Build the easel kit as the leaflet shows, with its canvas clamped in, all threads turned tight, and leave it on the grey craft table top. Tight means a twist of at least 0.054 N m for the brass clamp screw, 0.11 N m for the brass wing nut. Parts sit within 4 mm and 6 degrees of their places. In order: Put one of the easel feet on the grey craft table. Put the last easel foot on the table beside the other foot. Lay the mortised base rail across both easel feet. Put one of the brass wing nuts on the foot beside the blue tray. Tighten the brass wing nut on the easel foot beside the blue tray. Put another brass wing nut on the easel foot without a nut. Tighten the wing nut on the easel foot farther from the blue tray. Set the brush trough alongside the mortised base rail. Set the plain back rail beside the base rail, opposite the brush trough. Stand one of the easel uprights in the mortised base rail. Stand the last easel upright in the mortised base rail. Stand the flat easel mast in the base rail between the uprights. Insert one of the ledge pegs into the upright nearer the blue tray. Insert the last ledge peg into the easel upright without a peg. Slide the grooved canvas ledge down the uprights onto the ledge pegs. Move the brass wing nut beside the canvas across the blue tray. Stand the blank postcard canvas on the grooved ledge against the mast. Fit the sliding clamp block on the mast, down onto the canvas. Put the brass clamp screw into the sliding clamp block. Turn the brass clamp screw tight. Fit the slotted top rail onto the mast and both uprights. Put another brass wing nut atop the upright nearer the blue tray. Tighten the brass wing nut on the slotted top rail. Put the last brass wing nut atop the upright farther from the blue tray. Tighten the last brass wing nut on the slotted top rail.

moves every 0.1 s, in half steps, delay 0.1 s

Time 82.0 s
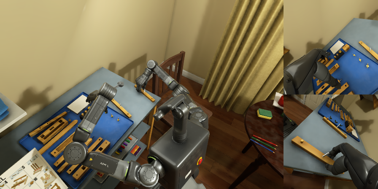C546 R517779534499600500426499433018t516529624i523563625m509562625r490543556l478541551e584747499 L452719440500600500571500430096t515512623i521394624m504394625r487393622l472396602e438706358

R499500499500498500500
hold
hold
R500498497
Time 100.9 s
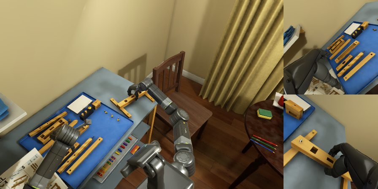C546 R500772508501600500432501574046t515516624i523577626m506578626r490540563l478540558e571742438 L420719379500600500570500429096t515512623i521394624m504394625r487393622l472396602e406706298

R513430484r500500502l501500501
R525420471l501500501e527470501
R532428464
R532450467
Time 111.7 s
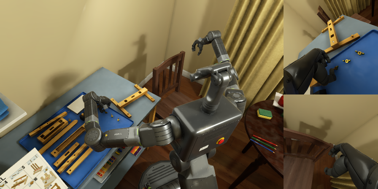C546 R622719587500600499460501592046t515517624i523577626m506578626r490540566l479539559e655703500 L453773476500600501443501418012t517472606i517434608m506456574r490460566l478461560e456721383

hold
L500498500
hold
L502498501
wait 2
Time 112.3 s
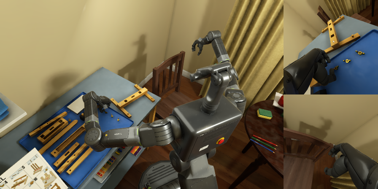C546 R622719587500600499460501592046t515517624i523577626m506578626r490540566l479539559e655703500 L453773477500600501443501418012t517472606i517434608m506456574r490460566l478461560e456721384

hold
L500520496
L499542493499500502500
L498552495e506514505
L499540497
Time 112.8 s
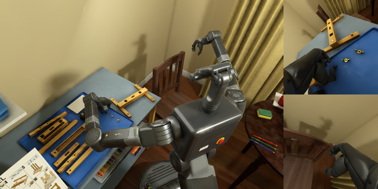C546 R622719587500600499460501592046t515517624i523577626m506578626r490540566l479539559e655703500 L453777476500600500443500418012t517472606i517434608m506456574r490460566l478461560e456722384

L501522498
hold
hold
L501498498
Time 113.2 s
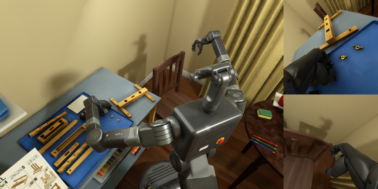C546 R622719587500600499460501592046t515517624i523577626m506578626r490540566l479539559e655703500 L453783476500600500443500418012t517472606i517434608m506456574r490460566l478461560e457724385

hold
Lt500495501i500505500
hold
Lt500496500i501505500
Li501505500
Lt500499500i501505500
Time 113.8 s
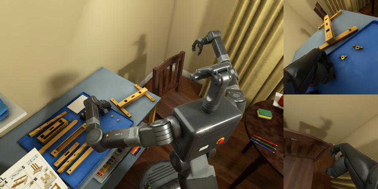C546 R622719587500600499460501592046t515517624i523577626m506578626r490540566l479539559e655703500 L453783476500600500443500418005t517467607i518439608m506456574r490460566l478461560e457724385

Lt500498500i500505500
Lt500501499i500501499
Lt501498498i501502498m500500498r500500498l501500498
Lt501497497i501503497m500500497r500500497
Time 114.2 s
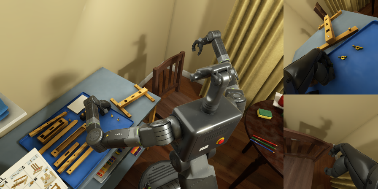C546 R622719587500600499460501592046t515517624i523577626m506578626r490540566l479539559e655703500 L453783476500600500443500418003t517467607i518443608m506456574r490460566l478461560e457724385

Lm500500497l501500497
Lt500498499i500503499m500500497r500500497
Lm500500497r500500497l500500497
Lm500500497r500500497
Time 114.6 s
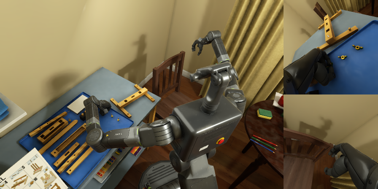C546 R622719587500600499460501592046t515517624i523577626m506578626r490540566l479539559e655703500 L453783476500600500443500418001t518466605i519442607m506456571r490460564l479461557e457724385

Lm500500497r500500497l500499498
Li500504498m500500497r500499498l500499498
R500498496t500499500i500501500 Lm500499498
R488502488 L501490498i501504498r499499499l500499499
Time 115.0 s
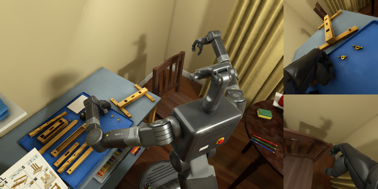C546 R622719587500600499460501592046t515517624i523577626m506578626r490540566l479539559e655703500 L453783476500600500443500418001t518466605i518443608m506456566r491460560l479460554e457724385

R473510478499498502500 L501480498r499499499l500499499
R446520464497496505500 L504464500500494500500
R423528448496494509500 L508452502500484500500t499498499m500500499r500499499
R407534439496492509500 L517452506500466500500r500499499
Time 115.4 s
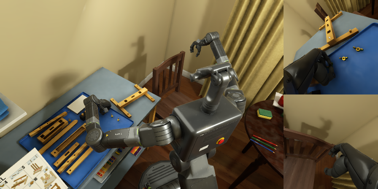C546 R618720585500600499459501591047t515516624i523578626m506578626r490540566l479539559e656707499 L453781476500600500443500418002t518466605i519443608m506455565r490459559l478459553e457722384

R402536435494492508500 L524460509500450500500i501505498
R402538435493492510500 L530472512500438500500m500500499r500499499l500500499
R402538436493492510500 L530480512500432500500t500497499
R402540436493492510500 L533484511500430500500m500500499r500499499
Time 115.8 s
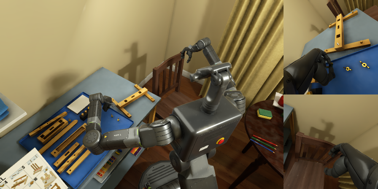C546 R597728571493600495454501589047t515516624i523578626m506578626r490540566l479539559e653716497 L457772478499600500472499404002t517466606i519443608m506455564r490458558l478459552e455719379

R402538436493492510500 L530484512500430500500i500505497l500499499
R402538435495492511500 L530484512501428498500r500500499
R403536437495492511500 L525484512503428499500
R402538435493490510500 L525484512502430501500
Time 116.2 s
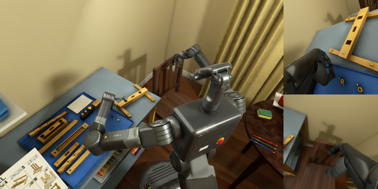C546 R577737558487599490449502586047t515516624i523578626m506578626r490540566l479539559e647725495 L463769480500600499520499402002t517466606i518443608m506455563r490457557l478458551e455721379

R402538435494490508500 L527482513500430500500e520528556
R402538436494492508500 L529484514500428500500e524528566
R403538437495494511500 L531484514500428500500
R402538436495492511500 L536488517500430500500
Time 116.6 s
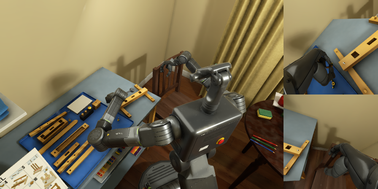C546 R557745545482597485444502583047t515516624i523578626m506578626r490540566l479539559e638732492 L468767483500600500564500423002t517466606i518443608m506455563r490457556l478458551e459726389

R402538435495492511500 L540492519500434500500
R402538435493492510500 L537500515499444502500
R404540435494492508500 L530508512499456502500
R404538435496492509500e444518478 L517512506500474500500
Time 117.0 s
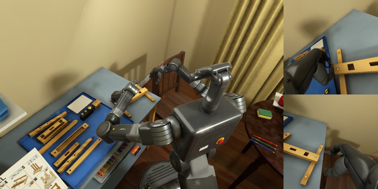C546 R536753533476595480440501580047t515516624i523578626m506578626r490540566l479539559e626738488 L475765487500600501591500458002t517466606i518443608m506455563r490457556l478458551e468733404

R402536435495492511500 L510512502
R405536438495492511500 L503508499
R413534442496494509500
R434526456497496507500
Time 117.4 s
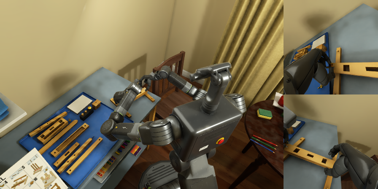C546 R516761520471592475435500576047t515516624i523578626m506578626r490540566l479539559e615742483 L478768488500600501595500469002t517466606i518443608m506455563r490457556l478458551e471735408

R458516472
R482506487499498502500 L503498499499500502500
R494500493
hold
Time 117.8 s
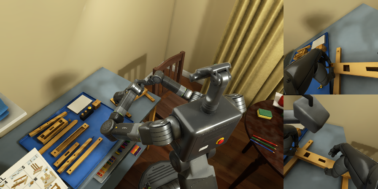C546 R506765513469591472433500574047t515516624i523578626m506578626r490540566l479539559e608743479 L477768488500600500595500469002t517466606i518443608m506455563r490457556l478458551e471735408

L503496499
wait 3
R506496501
hold
hold
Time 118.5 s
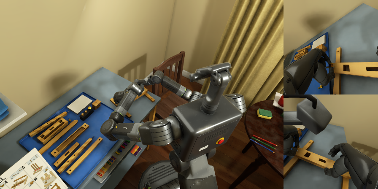C546 R506765513469591472433500574047t515516624i523578626m506578626r490540566l479539559e608743479 L477768488500600500595500469002t517466606i518443608m506455563r490457556l478458551e471735408

hold
R502518501499500502500
R502536501
R502544501
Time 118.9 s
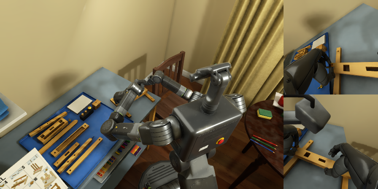C546 R506766513469591472433500574047t515516624i523578626m506578626r490540566l479539559e608743479 L477768488500600500595501469002t517466606i518443608m506455563r490457556l478458551e471735408

R501534498
R501520498
hold
hold
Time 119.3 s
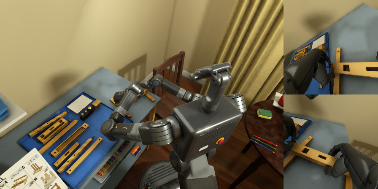C546 R506773513469591472433500574047t515516624i523578626m506578626r490540566l479539559e608745477 L477768488500600500595500469002t517466606i518443608m506455563r490457556l478458551e471735408

hold
Rt500505500i500495500m500494500
hold
Rt500505500i500495500m500494500
Rt500505500i500494500m500494500
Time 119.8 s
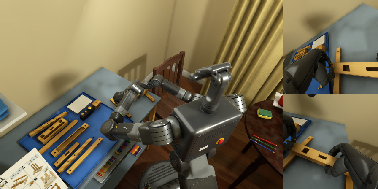C546 R506773513469591472433500574039t515520625i523574626m506572626r490540566l479539559e608745477 L477768488500600500595500469002t517466606i518443608m506455563r490457556l478458551e471735408

Rt500504500i500495500m500494500
Rt500501500i500494500m500500499
Rt500506498i500497499m500496498
Rt501518496i499493498m500492497r500500498l500500498
Rt502528492i499489497m499487496r500500497
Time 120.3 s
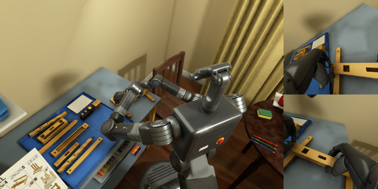C546 R506773513469591472433500574033t515521624i524569626m507569625r490540566l479539559e608745477 L477768488500600500595500469002t517466606i518443608m506455563r490457556l478458551e471735408

Rt503530491i498487496m499486495r500500497l501500497
R503502499i498486496m499485495r500500497 Lt500498499i501506496m500499499
R503508499r500500497l501501498
R503512499r500500497l500500498
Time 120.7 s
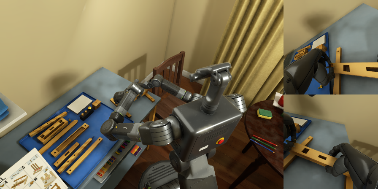C546 R506773513468591472433499574030t515523624i523569625m506568625r490540562l479540556e608745477 L477768488500600500595501469002t517466606i518443608m506455563r490457556l478458551e471735408

Rr500500497l500500498
hold
Rr500501497l500501498
hold
hold
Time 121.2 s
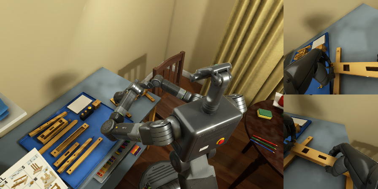C546 R506774513468591472433499574030t515523624i523568625m506568625r490540558l479540553e608745477 L478768488500600500595501469002t517466606i518443608m506454562r490457556l478458551e471735408

Ri499486496r500501499l500501499 L500502500492500503500
L500506500486500507500
L502506501487500505500
Rt502529491r500501499 L502500501
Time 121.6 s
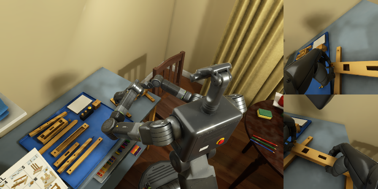C546 R506774513468591472433499574030t515523624i524568625m506568625r490541557l478541552e608745477 L477769487498600495595501469002t517466606i518443608m506454562r490457556l478458551e472735410

hold
hold
L501502498501500503500
L502506496
L502508496
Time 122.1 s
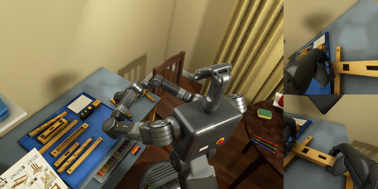C546 R506774514468591472433499574030t516523624i524568625m506568625r490542556l478542551e608745477 L477769487496600493595501469002t517466606i518443608m506454562r490457556l478458551e473734411

L501506498
L502504501
hold
hold
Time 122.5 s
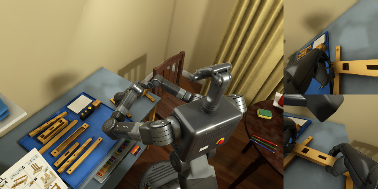C546 R506774514468591472433499574030t516523624i524568625m506568625r490542556l478542551e608745477 L477771487496600493595502469002t518466606i519443608m506454562r490457556l478458551e473735410

hold
L500498500493500506500
L502498501489500508500
L502500501489500508500
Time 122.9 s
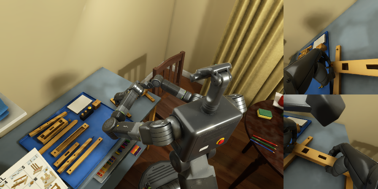C546 R506774513468591472433499574030t515523624i524568625m506568625r490542556l478542551e608745477 L477771487494599490595503469002t518466606i519443608m506454562r490457556l478458551e473735411

L502504501
L500504500
hold
hold
Lt500499500i501503499
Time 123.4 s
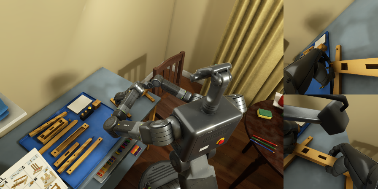C546 R506774513468591472433499574030t516523624i524568625m506568625r490542556l478542551e608745477 L477772487491599487595504469003t517467606i519443608m506454562r490457556l478458551e474735413

Lt499500500i500501500
Lt500501500i500499500
Lt500502500i500498500
Lt500503501i499497500
Lt500504501i499497500
Lt500504500i499495500m500501504r500501502l501502503
Lt500501499m500501506r500502506l500501503
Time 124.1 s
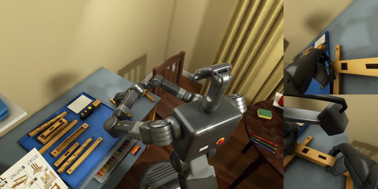C546 R506774514468591472433499574030t516523624i524568625m506568625r490542556l478542551e608745477 L477772487491599487595504469009t517470607i518440608m506455563r490457556l478458551e474735413

Li500497500m500500506r500501505l500501503
Rt501529490m500487495r499501500 Lm500500506l501502503
L503492499i500499500m500501505r500500502l501502504
L503482499m500501504r500500502
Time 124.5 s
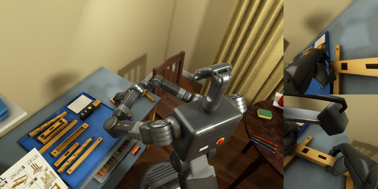C546 R506774514468591472433499574030t516523624i524568625m507568625r490543556l478542551e608745477 L477772487491599487595504469010t517471606i518436608m506456571r490459562l479461555e474735413

L500470500r500500502e491484505
L500462500r500500502l500500502
L500462500m500500501
L503468499r500500502
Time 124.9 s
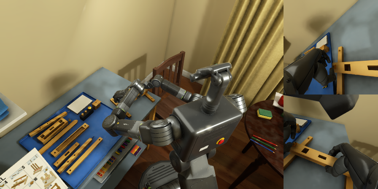C546 R506774514468591472433499574030t516523624i524568625m507568625r490543556l478542551e608745477 L477766487491599487595504469010t517471606i518435608m506456573r490459564l479461558e473732414

L503476499r500501501
Lr500501501
hold
hold
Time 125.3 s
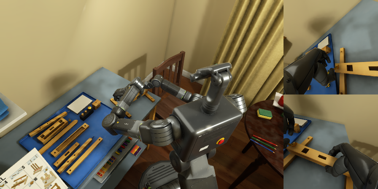C546 R506774514468591472433499574030t516523624i524568625m507568625r490543556l478542551e608745477 L477762487491599487595504469010t517471606i518435608m506456574r490460566l478461559e473731415

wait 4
L502500501
hold
hold
hold
Lt500501501i499499502
Lt501506509i498491511
Lt501519517i497476517
